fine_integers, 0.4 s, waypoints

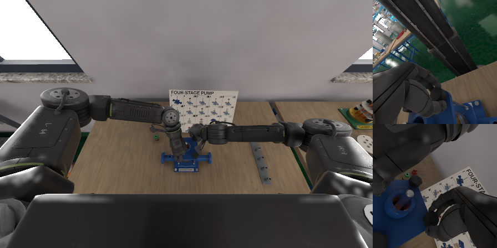R 400 -44 1029, -1 -1 -100, 81 58 -1, 21, tips 9 23 104, 21 57 105, 5 57 105, -8 34 49, -18 34 43. L 315 43 1027, 1 0 -100, 94 35 0, 22, tips 13 -22 104, 20 -57 105, 5 -57 106, -8 -34 49, -18 -34 44. Base. Head 0 57. Camera 125 -1 1589, 54 0 -84, 0 -100 0
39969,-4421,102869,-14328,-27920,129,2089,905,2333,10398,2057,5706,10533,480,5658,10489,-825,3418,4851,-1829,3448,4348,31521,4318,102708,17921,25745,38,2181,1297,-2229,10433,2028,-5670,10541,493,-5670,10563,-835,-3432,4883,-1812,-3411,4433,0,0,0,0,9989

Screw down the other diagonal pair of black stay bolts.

39981,-4250,103000,-15667,-27291,-43,629,1218,3165,10185,1954,5248,10432,509,5292,10391,-829,3472,4804,-1811,3458,4284,31536,4239,102889,19124,24906,49,643,1072,-3059,10237,1921,-5052,10384,530,-5078,10361,-837,-3483,4805,-1796,-3442,4315,-10,-1,-2,-9,9987
